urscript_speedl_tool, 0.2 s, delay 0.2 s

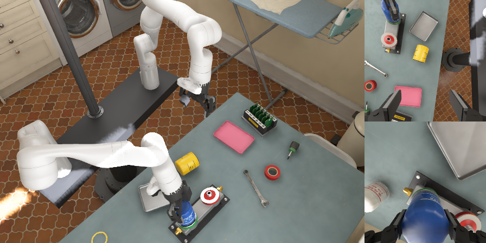R -37 1031 389, 24 94 -24, 28 17 94, 67. L 19 866 715, -9 99 -13, -80 1 61, 85. Camera 1960, -3 80 60, 100 4 0

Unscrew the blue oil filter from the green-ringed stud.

speedl(in_tool([0.002, 0.002, 0.015, -0.01, 0.01, -0.04]), a=5) # right
rq_move(21) # right
speedl(in_tool([0.000, 0.000, 0.000, 0.00, 0.00, 0.00]), a=5) # left
rq_move(0) # left
